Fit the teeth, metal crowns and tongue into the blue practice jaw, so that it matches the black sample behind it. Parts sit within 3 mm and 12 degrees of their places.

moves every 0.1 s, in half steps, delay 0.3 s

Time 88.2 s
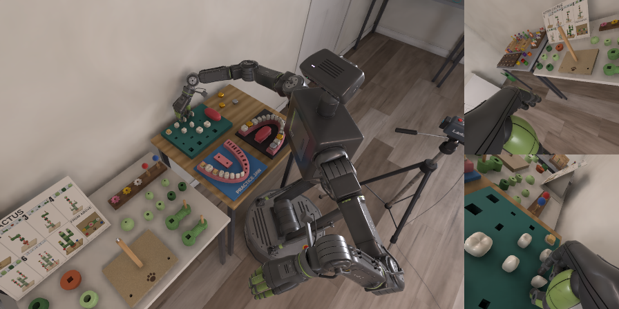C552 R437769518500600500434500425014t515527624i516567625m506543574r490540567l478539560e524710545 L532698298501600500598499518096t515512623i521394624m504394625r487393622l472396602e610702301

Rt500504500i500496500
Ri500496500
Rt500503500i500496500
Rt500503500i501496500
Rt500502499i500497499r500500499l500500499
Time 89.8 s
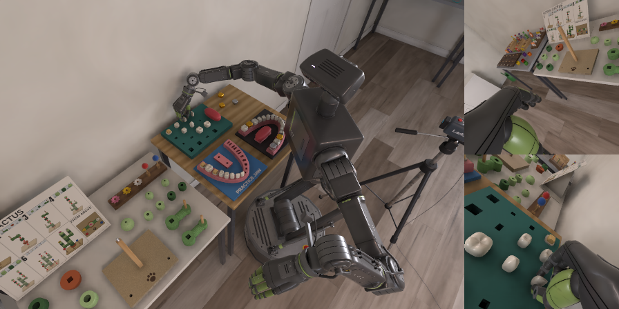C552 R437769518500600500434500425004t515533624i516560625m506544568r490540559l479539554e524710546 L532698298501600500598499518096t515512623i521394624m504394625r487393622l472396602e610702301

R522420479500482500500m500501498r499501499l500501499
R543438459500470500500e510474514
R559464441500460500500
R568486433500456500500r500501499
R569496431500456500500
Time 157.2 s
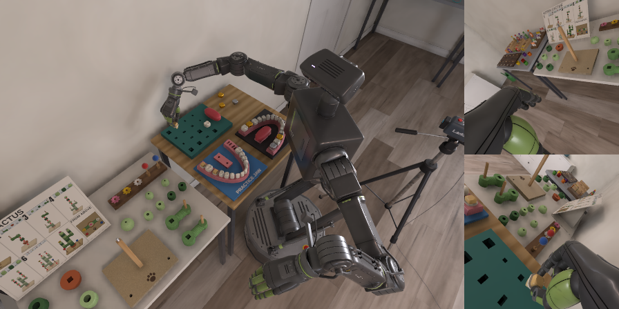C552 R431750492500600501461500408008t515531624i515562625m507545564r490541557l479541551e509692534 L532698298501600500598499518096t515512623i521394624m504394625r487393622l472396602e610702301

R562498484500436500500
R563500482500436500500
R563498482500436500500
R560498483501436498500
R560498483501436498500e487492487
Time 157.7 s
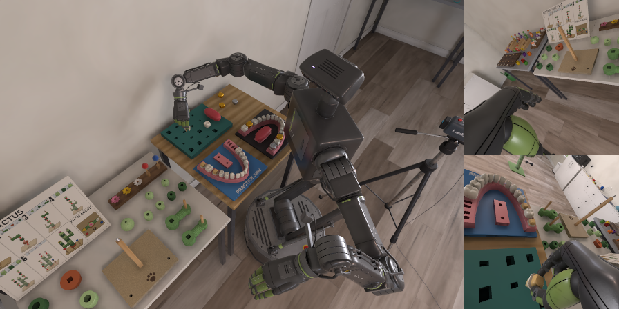C552 R449751487499600500525501403008t515531624i515562625m507545563r490543557l479541551e509693534 L532698298501600500598499518096t515512623i521394624m504394625r487393622l472396602e610702301

R560500483501436498500
R562498484498436499500
R562496484498436499500
R562500484501436498500
R560500483501438498500
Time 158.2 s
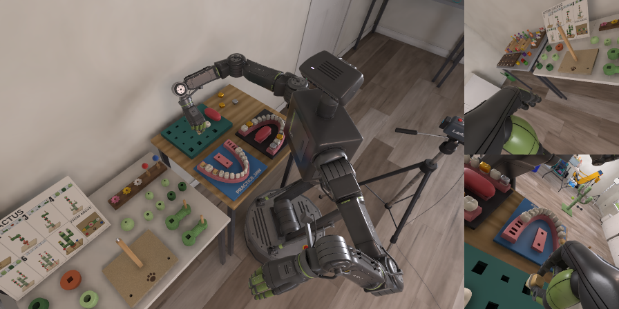C552 R465751482499600500575501434008t515531624i515562625m507545563r490543557l479541551e507693531 L532698298501600500598499518096t515512623i521394624m504394625r487393622l472396602e609702300

R562498484500438500500e494492491
R562498484500438500500e494488491
R562498484500436500500
R562500484501436498500
R559498485500438500500
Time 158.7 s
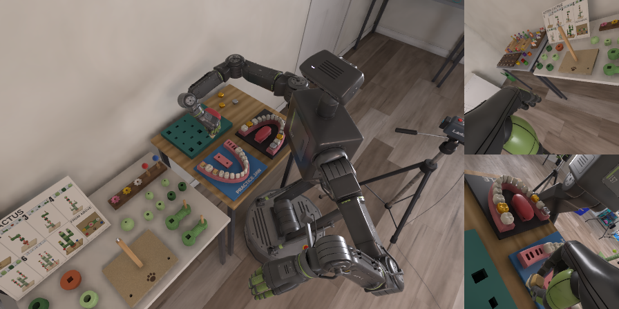C552 R479751477499600501598501482008t515531624i515562625m507545563r490543557l479541551e506692530 L532698298501600500598499518096t515512623i521394624m504394625r487393622l472396602e610702301

R559500485498438499500e486482478
R562504484499438497500e485474473 Le500498500
R562512484500444500500e482474466
R558524486500452500500e484488467
R534532492498472499500e488504475
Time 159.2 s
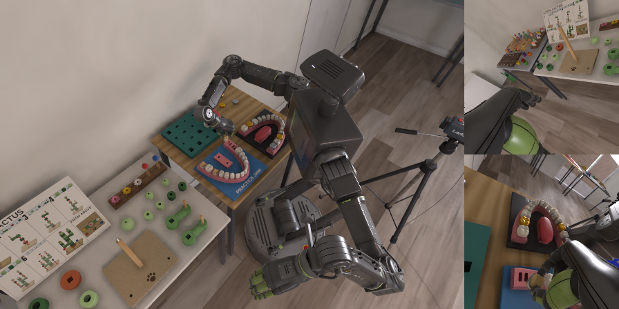C552 R495751472499600500591501541008t515531624i515562625m507545563r490543557l479541551e503690525 L532698298501600500598499518096t515512623i521394624m504394625r487393622l472396602e610702301

R513540499
R501526503
R501510503500500500500
hold
hold
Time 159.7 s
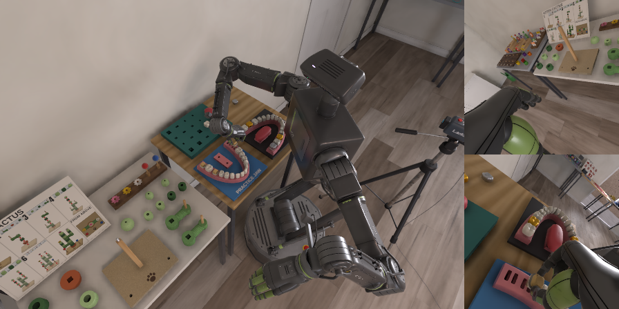C552 R505760469500600500576500565008t515531624i515562625m507545563r490543557l479541551e499690519 L532698298501600500598499518096t515512623i521394624m504394625r487393622l472396602e610701301

hold
R502500504498502499500
R501504506
R502508504500502500500
R502510504
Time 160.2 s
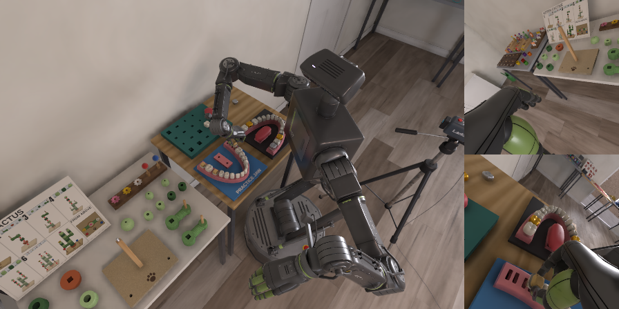C552 R505760469500600500576500565008t515531624i515562625m507545563r490543557l479541551e499690519 L532698298501600500598499518096t515512623i521394624m504394625r487393622l472396602e610701301

R502510501
R502510501
R502510501
R501510503
R501510503
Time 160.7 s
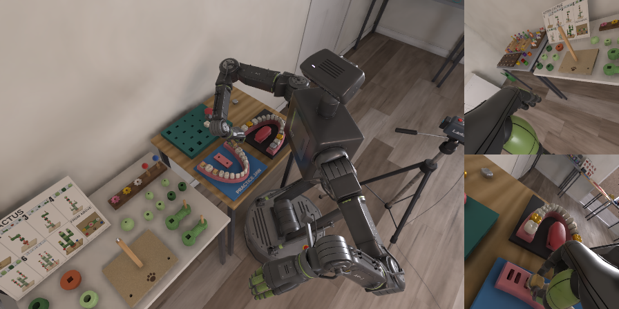C552 R505762470500600500577500564008t515531624i515562625m507545563r490543557l479541551e500691519 L532698298501600500598499518096t515512623i521394624m504394625r487393622l472396602e610701301

R502510501
R503510502
R503508502
R502506501
R502504501
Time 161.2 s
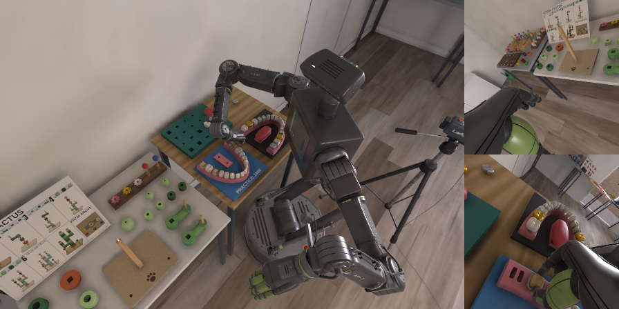C552 R505765470500600500577500564008t515531624i515562625m507545563r490543557l479541551e499693519 L532698298501600500598499518096t515512623i521394624m504394625r487393622l472396602e610701301

hold
R501500503
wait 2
Rt501504499i501496499
R501498503t500501500i500499500
Rt500498500i500502500
R501494503t500496500i500504500
R501476503t500490500i500510500m500500502r500499502l500499502
R499458504500504500500t500488500i500512500m500498504r500500503l500499503
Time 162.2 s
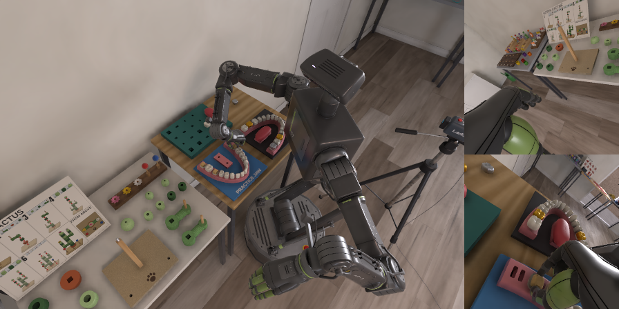C552 R505767470500600500577500564009t515530624i516562625m507545563r490543557l479541551e499694518 L532698298501600500598499518096t515512623i521394624m504394625r487393622l472396602e610701301

R492454512500520500500t500491500m499500506r500498505
R483460522500538500500m499500506r500500504l501499505e518476537 Le498500499
R475472529498552499500m500500506r500500503e526482547
R476484532498562499500m500499505r500500502l500499504e528494544
R474492531500566500500r500500502l500500502
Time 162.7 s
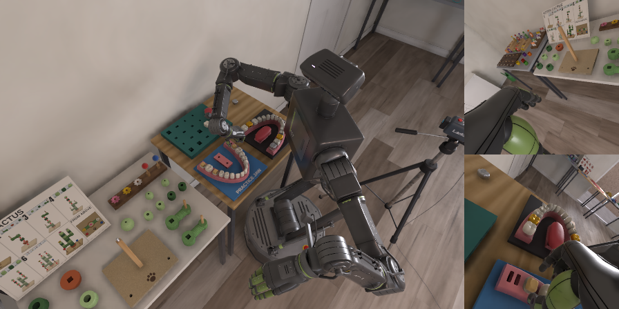C552 R503759471500600500583500556027t515518624i515575625m506544568r490542561l478540554e502689523 L532698298501600500598499518096t515512623i521394624m504394625r487393622l472396602e610701301

R474498531500564500500l500500502
R474498531500564500500r500500502
R473500532500566500500r500499501
R473500532500566500500r500499501e535500541
R474500531500564500500e536498539
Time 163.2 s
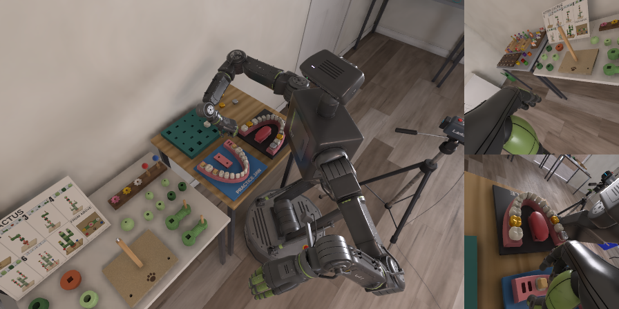C552 R496756479500600499600500502028t515517624i515576625m506544574r490542564l479539559e510689536 L532698298501600500598499518096t515512623i521394624m504394625r487393622l472396602e610701301

R474498531500566500500r500499501e539500539
R474498531500566500500e540504537
R474498531500564500500e541502535
R474498531500564500500e543500532
R474498531500564500500e545502530
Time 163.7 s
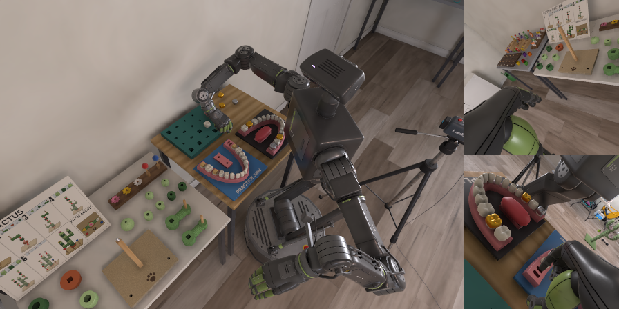C552 R490756486501600500586499449028t515517624i515576625m506544574r490541565l479539560e518689544 L532698298501600500598499518096t515512623i521394624m504394625r487393622l472396602e610701301

R474498531500564500500e546500532
R474500531500566500500e547502527
R472498530500566500500e545500526
R472500530502564501500e543500522
R472500530502564501500
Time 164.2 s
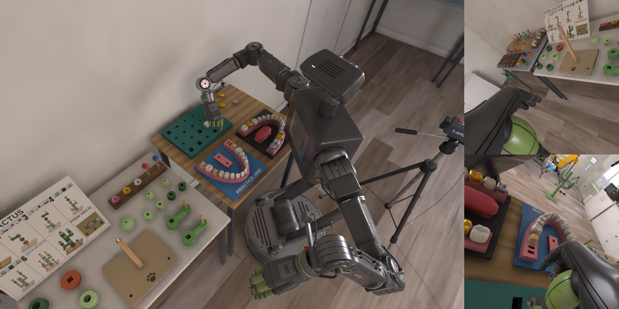C552 R482756495501600500541499409028t515517624i515576625m506544574r490540566l479539560e530690553 L532698298501600500598499518096t515512623i521394624m504394625r487393622l472396602e610701301

R475500529499564502500
R474500531499566502500
R474502531500566500500
R474504528500562500500
R476512525500550500500
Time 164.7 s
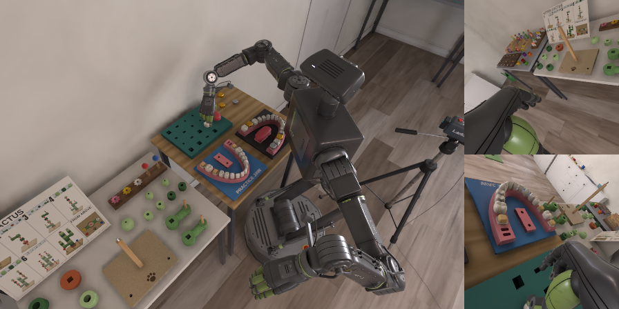C552 R475756503500600499481499402028t515517624i515576625m506544574r490540566l479539560e541690558 L532698298501600500598499518096t515512623i521394624m504394625r487393622l472396602e610701301

R482518519500536500500
R490512510500520500500
R498504503
hold
hold
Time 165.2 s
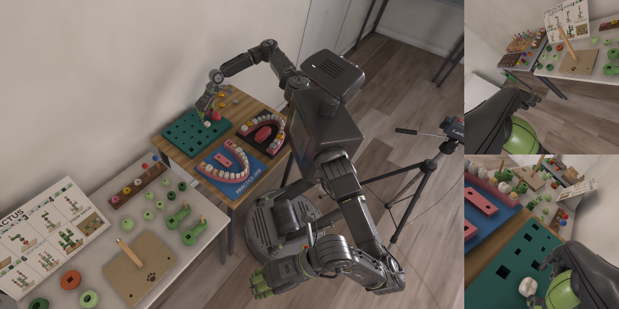C552 R468759510500600499435499424028t515517624i515576625m506544574r490540566l479539560e547691560 L532698298501600500598499518096t515512623i521394624m504394625r487393622l472396602e610701301

R500518500t500501500
R501536498t500505500i500496500m500500499r500500499l500500499
R501542498503500499500t500501500i500501500m500500501r499500500l501500500
R501538498t500504500i500496500m500500499r500500499l500500499
R500522500500500500500t500499500i500501500m500500501r500500501l500500501
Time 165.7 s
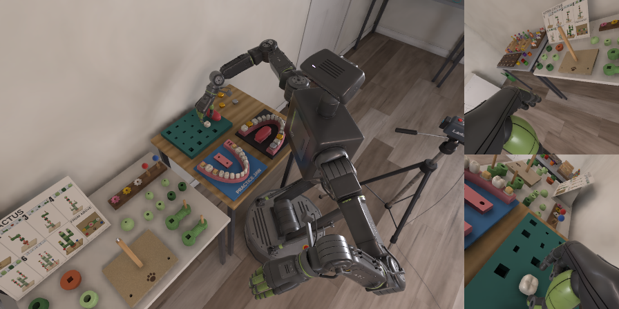C552 R468762510500600499434499425028t515517624i515576625m506544574r490540566l479539560e547691560 L532698298501600500598499518096t515512623i521394624m504394625r487393622l472396602e610701301

hold
hold
hold
hold
hold
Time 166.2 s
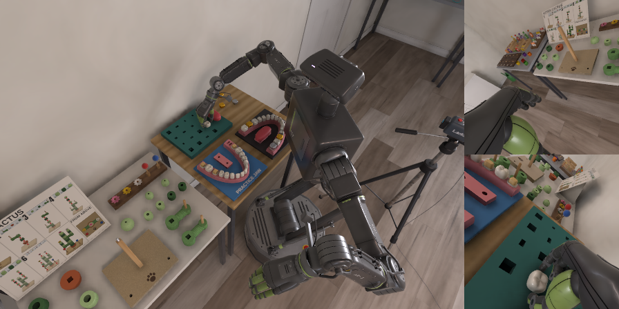C552 R468769510500600500434500425025t515519624i515575625m506543575r490540566l478539560e544692560 L532698298501600500598499518096t515512623i521394624m504394625r487393622l472396602e610701301

hold
R500500500
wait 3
Rt500505500i500496500
hold
hold
Rt500504500i500497500
Rt500503500i500497500
Rt500504500i500497500
R500498500t500499500i500497500
Rt500502500i500499500r500500499
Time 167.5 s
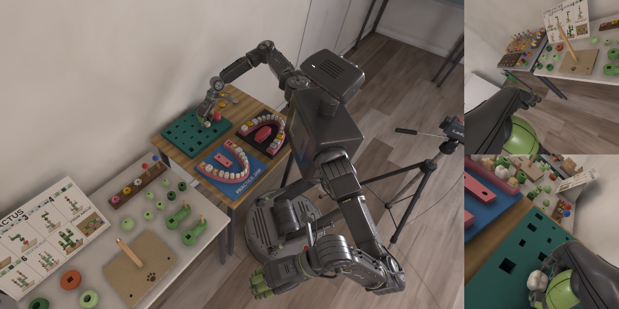C552 R468769510500600500434500425017t515525624i516570625m506543575r490540566l478539560e544692559 L532698298501600500598499518096t515512623i521394624m504394625r487393622l472396602e610701301

Rt500506499i500495499m500500497r500500498l501500498
Rt500509498i500494499r500500497l501500497
Rt500509498i500493498m500500497r500500497
Rm500500497r500500497l501500497
Rm500500497r500500497
Ri501493499m500500497r500500497l501500498
Rm500500497r500500497l500500498
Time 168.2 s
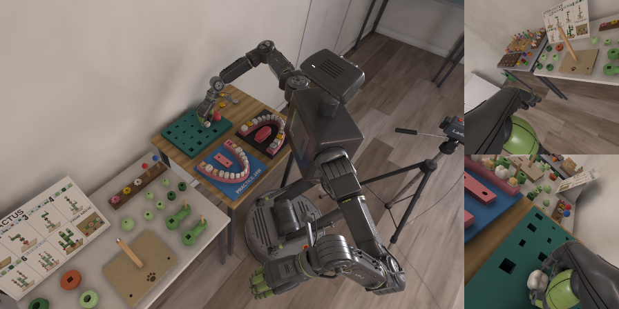C552 R468769510500600500434500425015t515526624i515569625m506544571r490540563l479539557e544692559 L532698299501600500598499518096t515512623i521394624m504394625r487393622l472396602e610701301

R500486500
R502464501m500500497r500501497l500501498
R503448499500492500500
R505444496500474500500
R507450493500456500500m500501498r500501499l500501499
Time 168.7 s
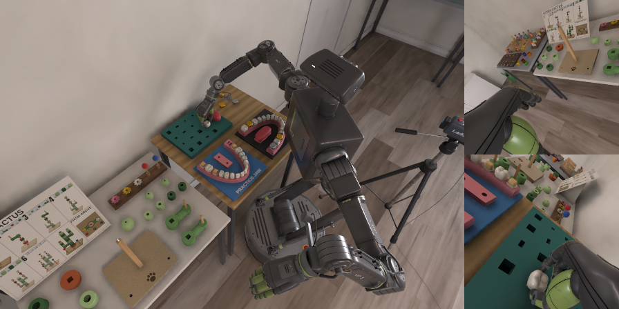C552 R468765510500600500434500425015t515527624i515569625m506544567r490540559l479539554e545692560 L532698299501600500598499518096t515512623i521394624m504394625r487393622l472396602e610701301

R510460490500444500500
R513470485500436500500
R518476481500434500500r499501499l500501499e461490486 Le500502500
R522482479500434500500e460490480
R521488476500434500500e458494481
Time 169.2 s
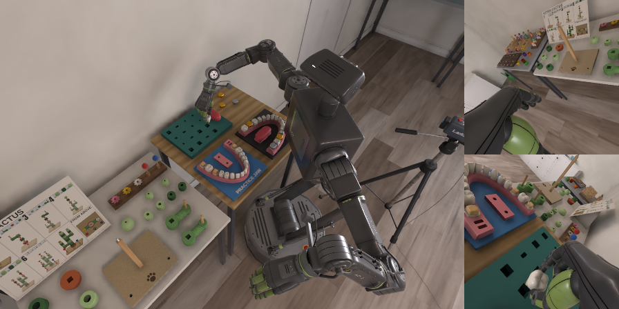C552 R470754507500600500470500405015t515527624i515569625m506545564r490541557l479541552e542691559 L532698299501600500598499518096t515512623i521394624m504394625r487393622l472396602e610701301

R524496475500434500500e456496475
R525496474500434500500
R525498474500434500500
R525500474500434500500
R525500474500434500500
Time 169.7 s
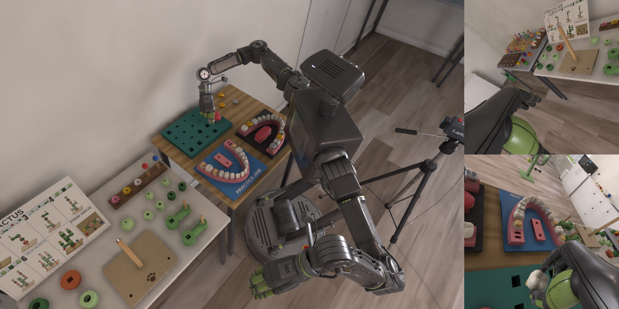C552 R475751501499600500525500403015t515527624i515569625m506545564r490542557l478542551e533689555 L532698298501600500598499518096t515512623i521394624m504394625r487393622l472396602e610702301

R524498475500434500500
R524498475500434500500e461494468
R525498474501434498500e460490466
R525498474500434500500e464492468
R527500475500434500500e467498467
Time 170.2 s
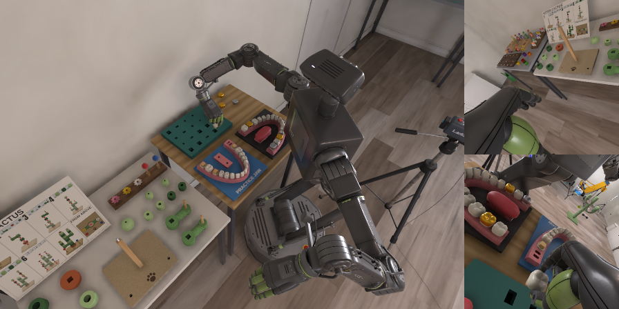C552 R482751494499600499576500436015t515527624i515569625m506545564r490542557l478542551e522689547 L532698298501600500598499518096t515512623i521394624m504394625r487393622l472396602e610702301

R527500475500434500500e466498465
R527500475500436500500e467494463
R525498474500436500500e470494465
R524498475502434501500e470500462
R524500475500434500500e473498465
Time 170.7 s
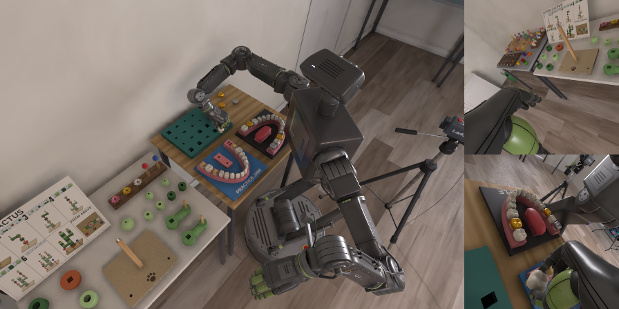C552 R489751487500600499600500492015t515527624i515569625m506545564r490542557l478542551e513687539 L532698298501600500598499518096t515512623i521394624m504394625r487393622l472396602e610702301

R524502475500436500500e474494463
R527506475500438500500
R527512475500438500500e475492459
R521524480500454500500e478488461
R511538491500478500500e487500479
